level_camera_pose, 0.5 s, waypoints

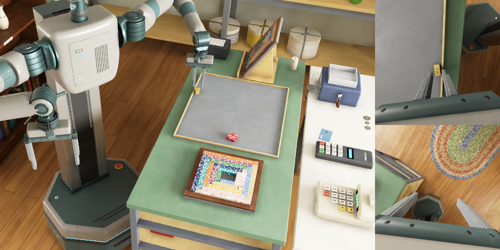R -397 1070 1054, -1 100 0, -98 0 -20, 128. L 110 1288 1859, -1 100 0, -100 -1 9, 29. Base. Camera 1341, 3 64 77, 100 -4 0
R401767514499600500402500480128 L528822715499600500400499509029 B500500500

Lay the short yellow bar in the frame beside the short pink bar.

R401767514500600500402500480128 L527828714500600500400500509029
